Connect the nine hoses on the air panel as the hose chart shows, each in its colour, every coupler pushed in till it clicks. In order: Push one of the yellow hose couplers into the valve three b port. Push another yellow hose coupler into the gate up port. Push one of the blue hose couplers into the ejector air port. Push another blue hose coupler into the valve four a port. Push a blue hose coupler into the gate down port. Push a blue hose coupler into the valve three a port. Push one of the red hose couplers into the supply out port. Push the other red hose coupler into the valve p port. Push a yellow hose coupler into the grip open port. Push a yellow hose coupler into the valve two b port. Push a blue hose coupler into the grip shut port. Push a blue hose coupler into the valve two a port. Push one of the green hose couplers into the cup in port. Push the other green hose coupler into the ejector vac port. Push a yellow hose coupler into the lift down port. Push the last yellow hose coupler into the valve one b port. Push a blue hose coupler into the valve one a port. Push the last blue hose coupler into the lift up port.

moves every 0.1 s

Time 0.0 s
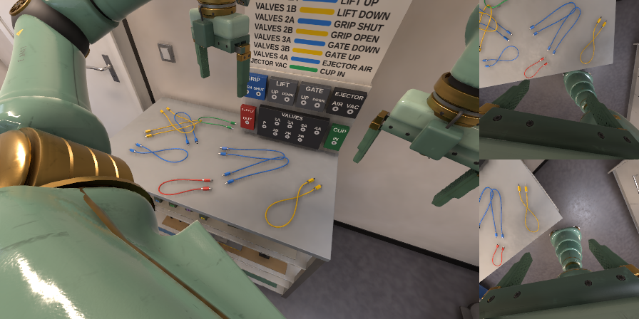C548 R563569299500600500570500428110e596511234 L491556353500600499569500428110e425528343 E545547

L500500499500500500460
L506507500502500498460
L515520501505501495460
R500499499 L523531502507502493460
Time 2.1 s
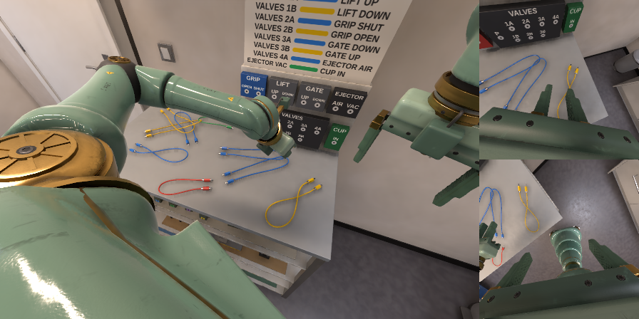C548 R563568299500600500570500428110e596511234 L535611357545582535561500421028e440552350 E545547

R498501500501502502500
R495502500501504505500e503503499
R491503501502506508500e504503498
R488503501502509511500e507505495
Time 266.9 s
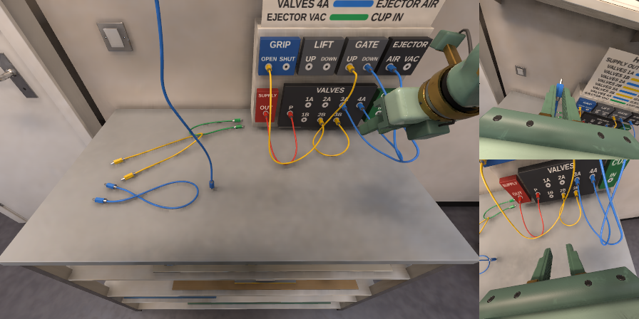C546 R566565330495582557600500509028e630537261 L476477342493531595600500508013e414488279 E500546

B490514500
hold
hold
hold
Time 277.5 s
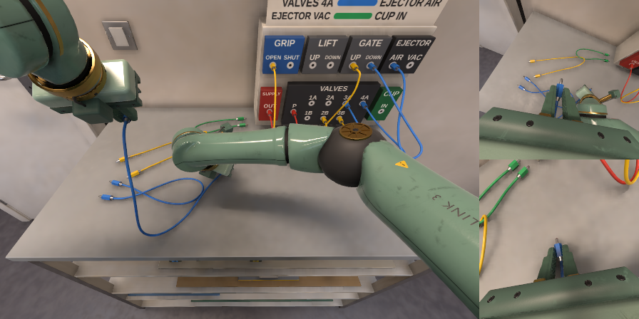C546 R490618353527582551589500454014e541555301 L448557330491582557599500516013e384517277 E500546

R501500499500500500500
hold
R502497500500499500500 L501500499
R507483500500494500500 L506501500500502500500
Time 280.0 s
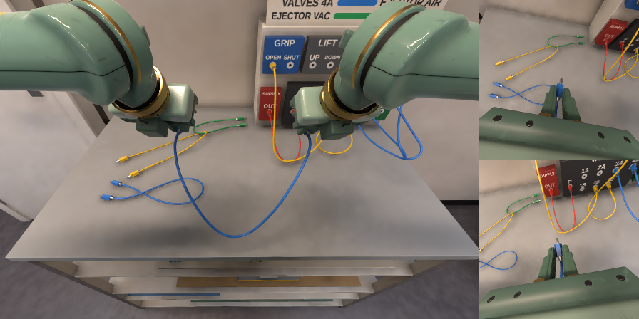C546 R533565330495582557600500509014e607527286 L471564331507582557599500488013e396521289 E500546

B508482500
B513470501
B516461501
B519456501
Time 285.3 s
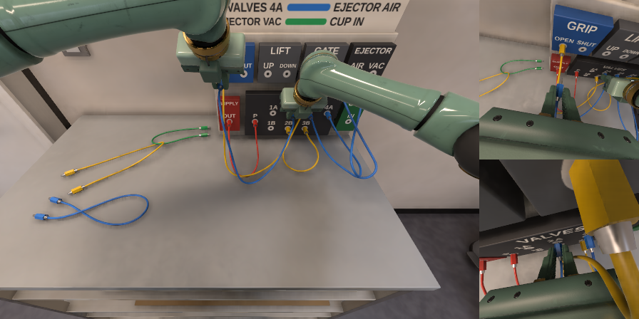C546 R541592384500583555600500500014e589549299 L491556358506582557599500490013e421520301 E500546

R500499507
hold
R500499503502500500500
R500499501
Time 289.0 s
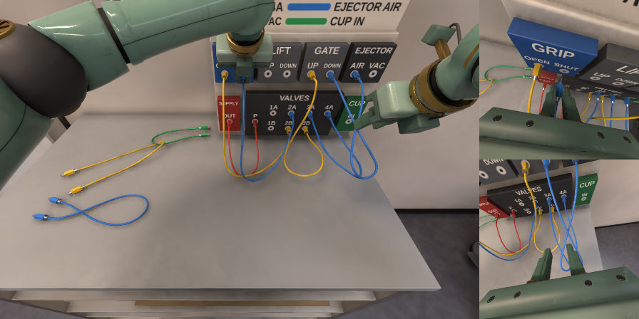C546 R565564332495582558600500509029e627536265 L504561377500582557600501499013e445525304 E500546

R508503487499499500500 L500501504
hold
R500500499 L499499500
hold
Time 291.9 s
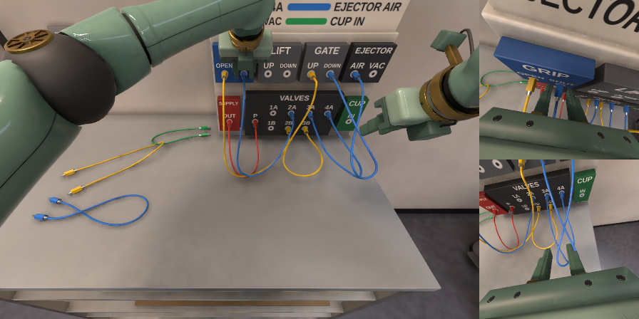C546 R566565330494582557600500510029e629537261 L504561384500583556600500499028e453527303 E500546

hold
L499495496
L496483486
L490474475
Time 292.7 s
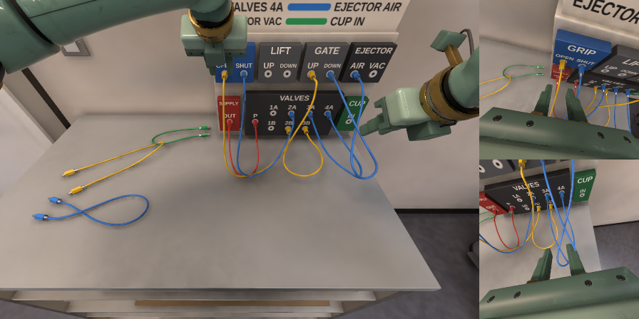C546 R566565330494582557600500510029e629537261 L488552364502581558600500497028e426519301 E500546

L454511466499502500500e443503485
L453512467499502500500
L453513466
L453513466498502501500
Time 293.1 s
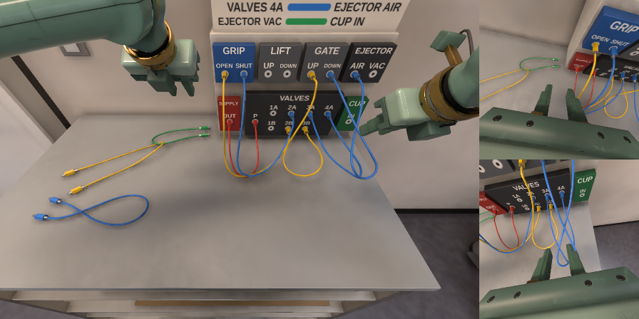C546 R566565330494582557600500510029e630537261 L468557350504581558600500493028e401522293 E500546

L453513466498502501500
L454513467499502500500
L457512469499502500500
L462511472
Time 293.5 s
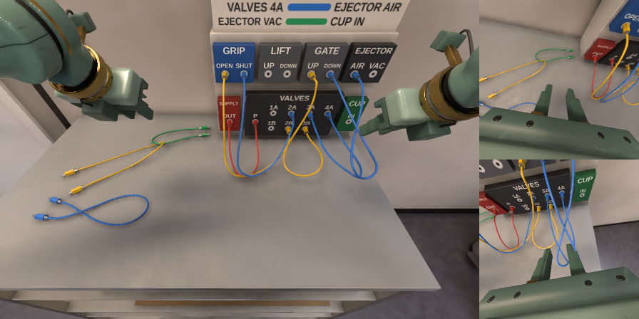C546 R566565330494582557600500510029e630537261 L450562338506581558600500490028e381528278 E500546

L468509477499501501500
L475507482
L487504490
L496501497
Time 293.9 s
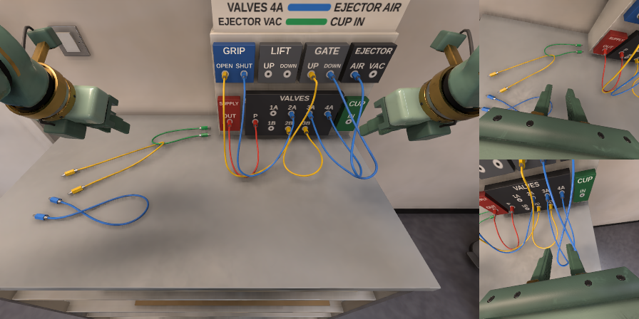C546 R566565330494582557600500510029e630537261 L440565331506582557599500489028e372532268 E500546

hold
L500500500500500500500
hold
L500499499
B500501498
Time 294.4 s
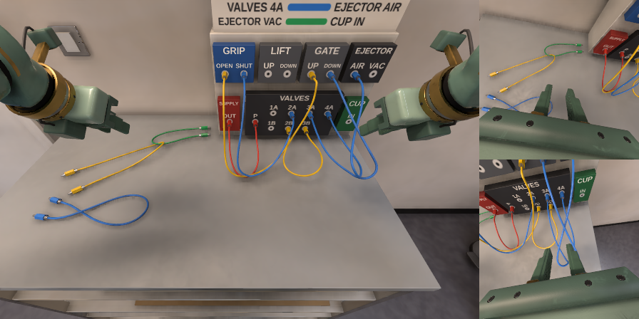C546 R566565330494582557600500510029e629537261 L440565331506582557599500489028e372532267 E500546

B499506488
B498513471
B497520455
B496526445
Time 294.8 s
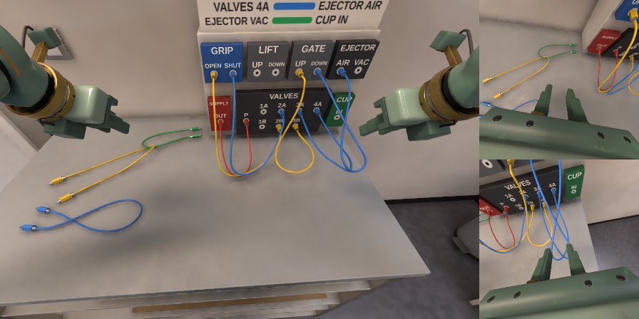C546 R566565330494582557600500510029e629537261 L440565331506582557599500489028e372532267 E500546

B496529439
B496528439
B496525446
B497520458
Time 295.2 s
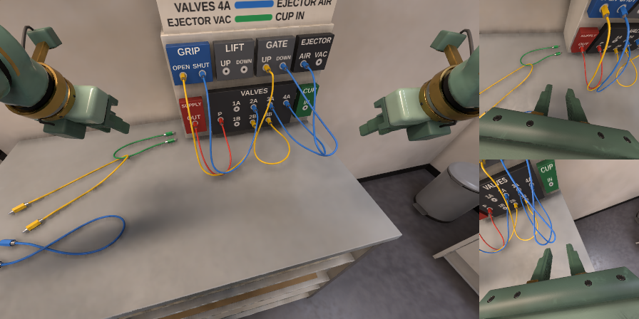C546 R566565330494582557600500510029e630537261 L440565331506582557599500489028e372532267 E500546

B498512474
L500500500 B498505488
B497506485
B494513470
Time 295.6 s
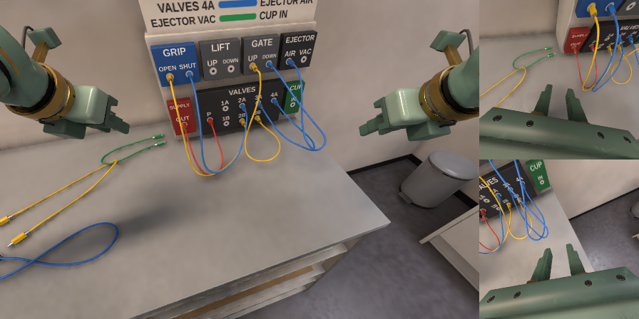C546 R566565330494582557600500510029e629537261 L439565331506582557599500489028e372532267 E500546

B490519454
B488523444
B488526439
B488525439
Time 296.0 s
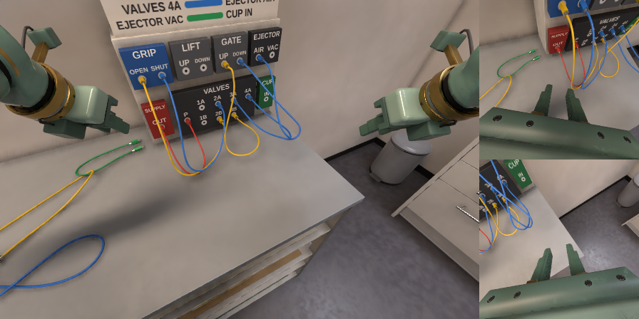C546 R566565330494582557600500510029e629537261 L440565331506582557599500489028e372532267 E500546

B489522446
B491517460
B495510477
hold
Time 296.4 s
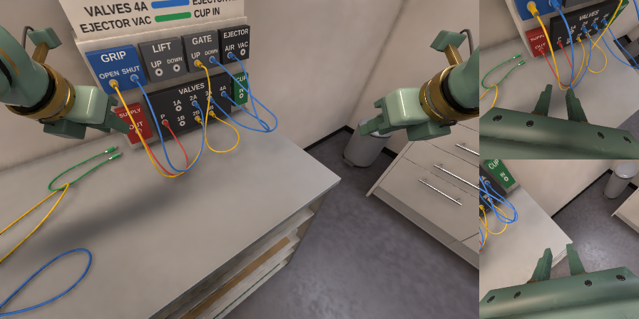C546 R566565330494582557600500510029e630537261 L440565331506582557599500489028e372532268 E500546

hold
hold
hold
hold
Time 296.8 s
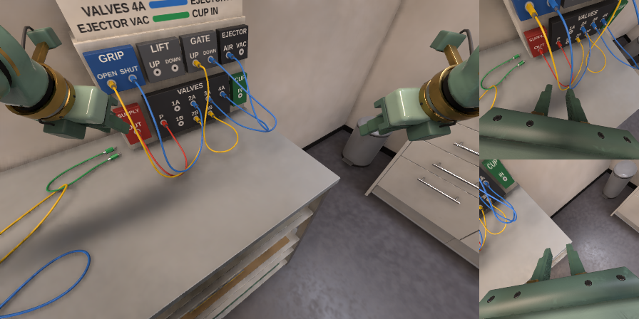C546 R566565330494582557600500510029e629537261 L440565331506582557599500489028e372532267 E500546

hold
hold
hold
L488494509500505500500
L476489520500509500500
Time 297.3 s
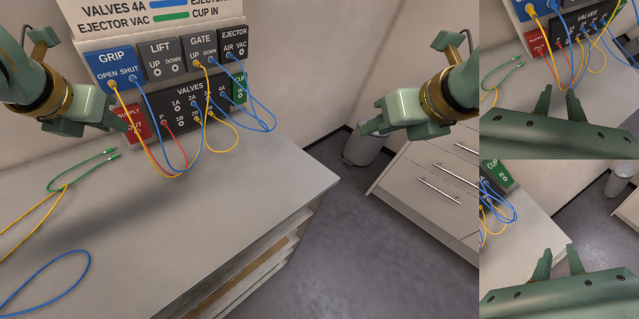C546 R566565330494582557600500510029e629537261 L437564333508582557599500486028e371532266 E500546

L469486526500512500500
L465484530500514500500
L464485531500515500500
L462487532501515500500
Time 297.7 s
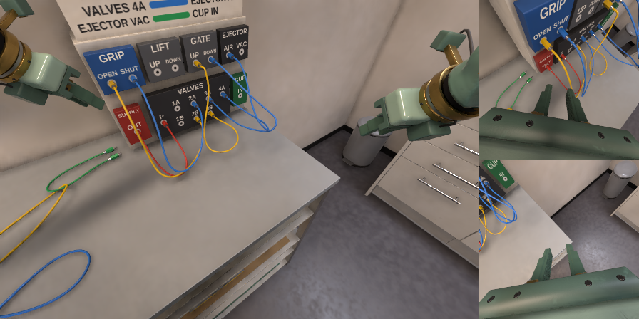C546 R566565330494582557600500510029e629537261 L423558346520582553594500466028e369535262 E500546

L462494532501515500500
L462502531501515501500
L466517528501514501500
L471531525500512501500
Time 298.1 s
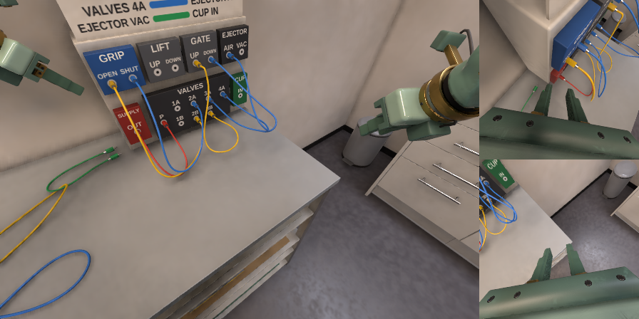C546 R566565330494582557600500510029e629537261 L407559360532582548584500446028e371537267 E500546

L475540522500510501500
L478545519501508500500
L480547516501507500500
L482547515500507501500
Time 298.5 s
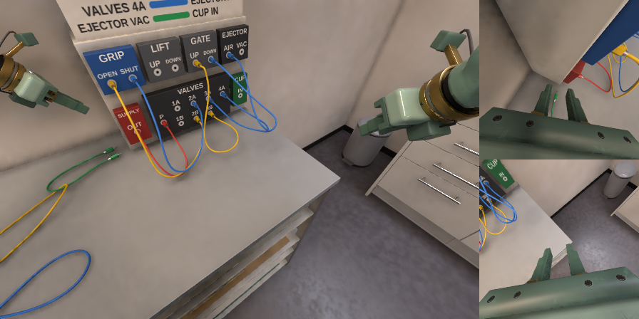C546 R566565330494582557600500510029e629537261 L396578369539581543576499434028e375545273 E500546

L486546512500506501500e513514516
L490545509500505501500
L493542506
L496537504500501501500
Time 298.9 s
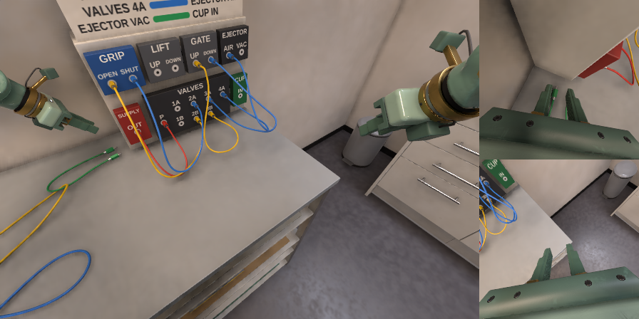C546 R566565330494582557600500510029e629537261 L391598373541582540571499429028e381552280 E500546

L498530502500501501500
L500523501
L500513500
hold
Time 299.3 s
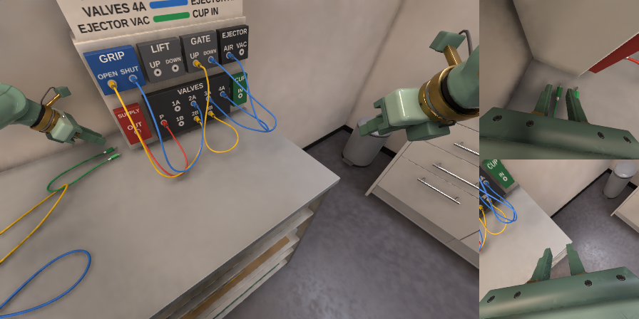C546 R566565330494582557600500510029e629537261 L391608374541582540570500428028e384556282 E500546

hold
hold
hold
L502508498502502498500
L503516497504503496500
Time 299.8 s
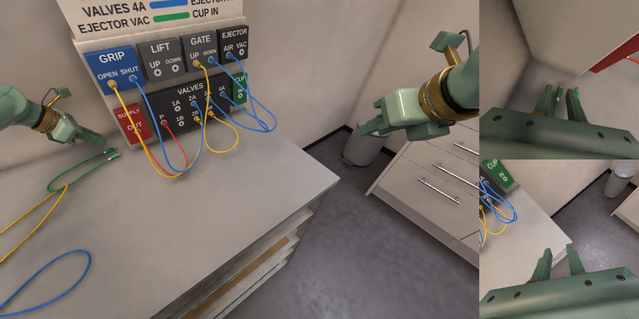C546 R566565330494582557600500510029e629537261 L391610374542581540569500428028e384557281 E500546

L503519498504502497500
L502518499502502498500
L501514499
L501511499501500499500
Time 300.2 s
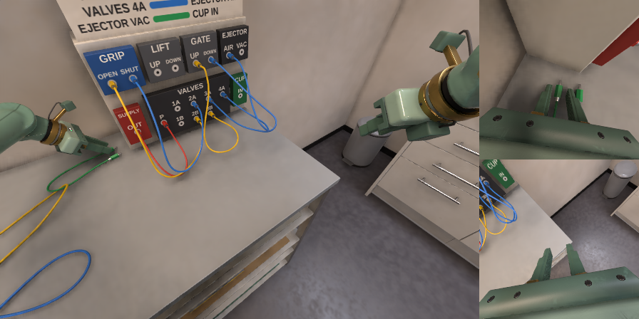C546 R566565330494582557600500510029e629537261 L392618373547578542567500426028e386562281 E500546

L500506499
L499501499500500500500
hold
hold
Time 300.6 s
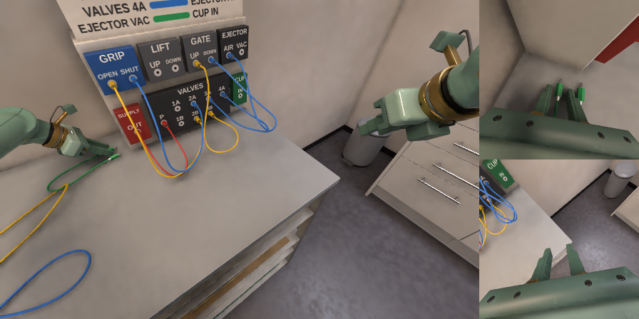C546 R566565330494582557600500510029e629537261 L392619373547578542567500426028e386563281 E500546

hold
hold
L500499500500500500472
hold
hold
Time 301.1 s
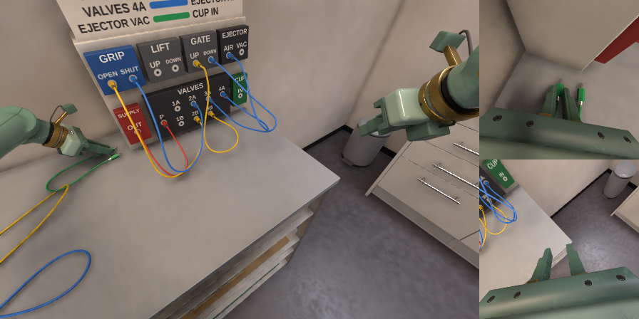C546 R566565330494582557600500510029e629537261 L392619373547578542567500426012e386563282 E500546

hold
L497492497500499500500
L492477493500497500500
L485464488500494500500e474481476
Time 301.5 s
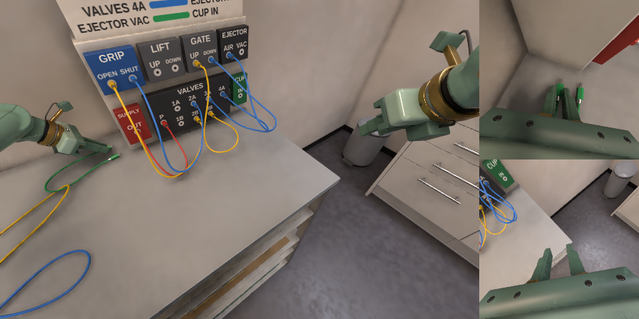C546 R566565330494582557600500510029e629537261 L390615372546578543569500427012e383561278 E500546

L481458481500491500500
L477460474500488500500
L474464469500486499500
L471470464500484499500
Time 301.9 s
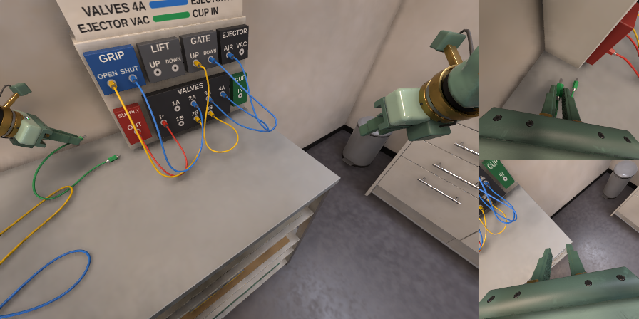C546 R566565330494582557600500510029e629537261 L382599363538578550579501438012e369552262 E500546

L470476460499482500500
L469480457499481500500
L469482456500481499500
L469482456500481499500
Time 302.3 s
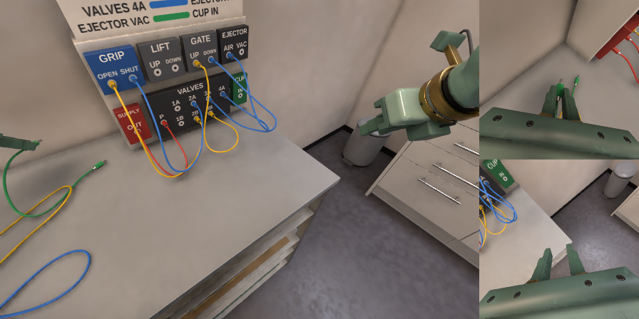C546 R566565330494582557600500510029e629537261 L368589346523578558593501463012e361544239 E500546

L469481456499481500500
L473477457499482500500
L478470459500484499500e504486457
L486461465502486499500e505490464
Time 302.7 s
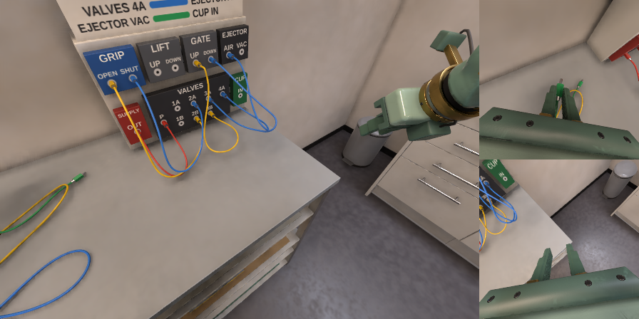C546 R566565330494582557600500510029e630537261 L356579327506578562599500490012e361536219 E500546

L495453473503490500500
L503449480503494500500
L510448487503497500500
L515447492503498500500
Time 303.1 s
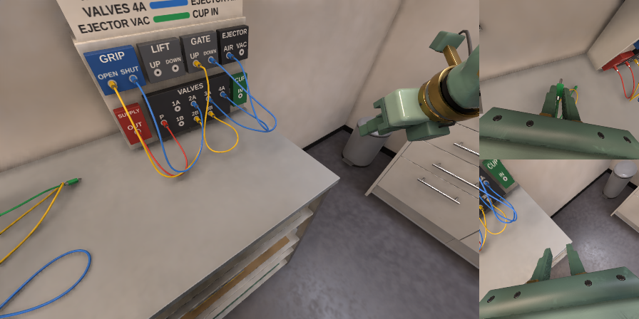C546 R566565330494582557600500510029e629537261 L355556316497575567600500504012e363532209 E500546

L517447494504500500500e500498503
L521447498505501500500e498500510
L527450503505502500500e496500518
L534458510504503500500e494503529
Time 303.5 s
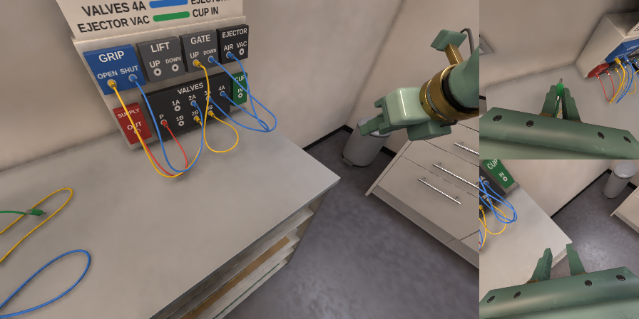C546 R566565330495582557600500510029e629537261 L365533315497570571600500503012e363531213 E500546

L540468518504504500500e493510542
L544479525505506500500e495516553
L545490530504506500500
L543497530503506500500
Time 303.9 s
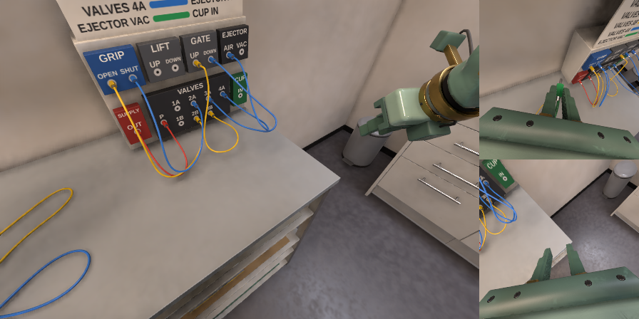C546 R566565330495582557600500510029e629537261 L383524325503566575600500496012e361537235 E500546

L541501529503506500500
L535502525503505499500
L530502521502504499500
L521502514501503500500
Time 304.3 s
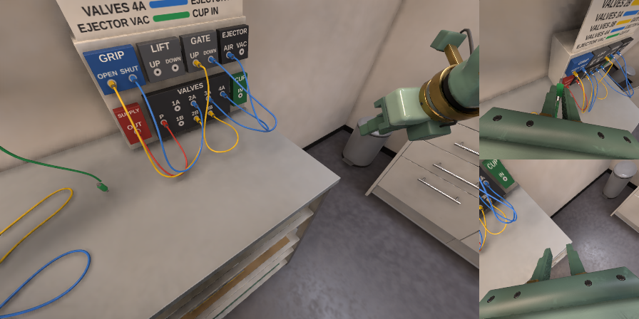C546 R566565330495582557600500509029e629537261 L399525336509563577599500488012e365542253 E500546

L509501506501502500500
hold
hold
L500499499
